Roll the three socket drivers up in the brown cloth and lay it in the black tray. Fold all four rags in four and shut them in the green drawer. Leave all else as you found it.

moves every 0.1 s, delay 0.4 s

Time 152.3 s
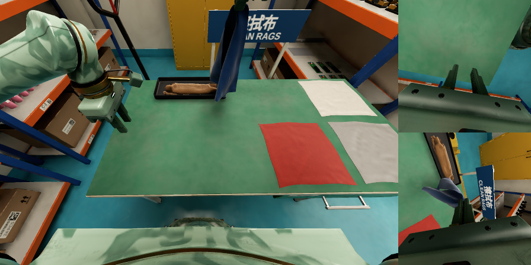C556 R523524350499574567499433574002e585515299 L443583309500600500501500400030e381545279 E500556

hold
hold
hold
hold
hold
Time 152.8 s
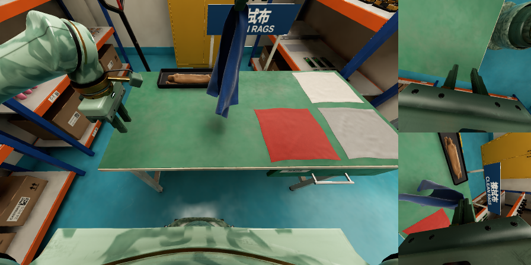C556 R523524350499574567499433574002e585515300 L443582310500600500501500400030e380545280 E500556

hold
hold
hold
hold
hold
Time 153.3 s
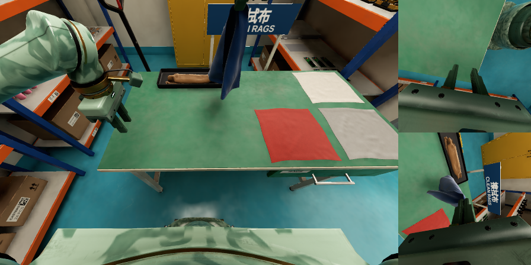C556 R523524350499574567499433574002e585515299 L443582309500600500501500400030e380545279 E500556

hold
hold
hold
hold
hold
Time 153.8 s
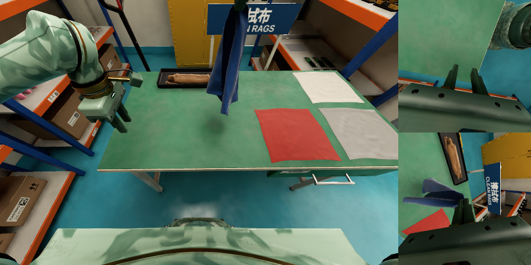C556 R523524350499574567499433574002e585515299 L443583309500600500501500400030e380545279 E500556

hold
hold
hold
hold
hold
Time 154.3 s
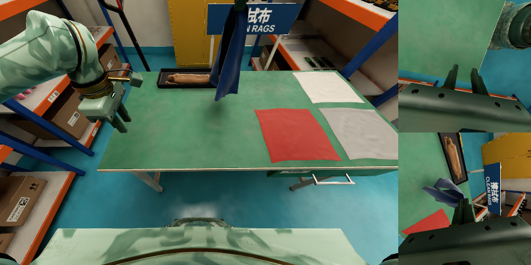C556 R523524350499574567499433574002e585515299 L443583309500600500501500400030e380545279 E500556

hold
hold
hold
hold
hold
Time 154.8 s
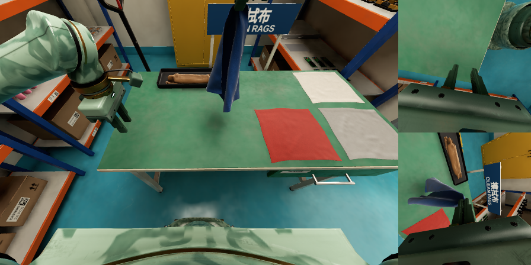C556 R523524350499574567499433574002e585515299 L443583309500600500501500400030e380545279 E500556

hold
hold
hold
hold
hold
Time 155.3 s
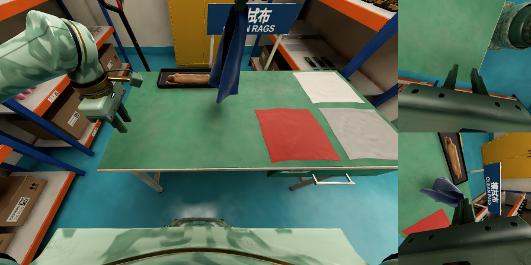C556 R523524350499574567499433574002e585515299 L443583309500600500501500400030e380545279 E500556

hold
hold
hold
hold
hold
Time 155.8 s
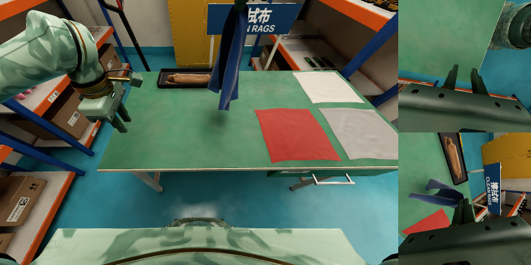C556 R523524350499574567499433574002e585515299 L443583309500600500501500400030e380545279 E500556

hold
hold
hold
hold
hold
